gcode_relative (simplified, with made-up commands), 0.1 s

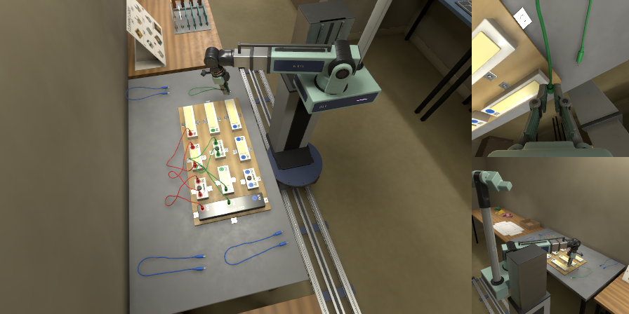R -130 -485 93, 1 26 -97, -85 51 13, 12. Base. Camera 881 -663 1096, -50 12 -86, 22 98 0

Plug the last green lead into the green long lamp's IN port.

G91 G1 X14.7 Y-3.9 Z6.4 A-2.9 B2.6 C-1.7 S0.0
